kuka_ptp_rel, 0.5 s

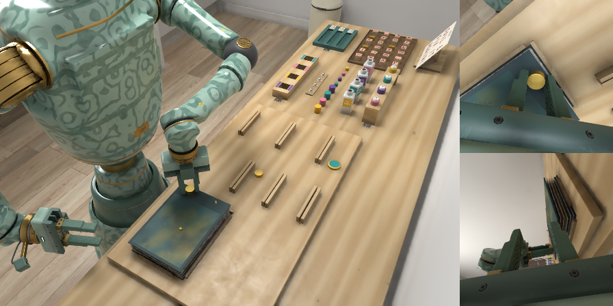R joints -47 12 28 122 145 -51 -8, 277 -322 96, 90 43 -6, -3 -8 -100, 40. L joints 80 -1 -95 91 106 -104 -101, 371 -80 72, 0 1 -100, 74 67 0, 24. Torso joints 325. Base. Camera 820 -576 813, -39 61 -69, 86 52 -3

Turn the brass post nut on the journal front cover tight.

R: PTP_REL {A1 0.00, A2 0.00, A3 0.02, A4 -0.03, A5 0.05, A6 -0.04, A7 0.00}
L: PTP_REL {A1 -3.12, A2 0.04, A3 3.24, A4 -0.19, A5 -0.74, A6 -4.54, A7 -42.62}
L: GRIP(18.1)
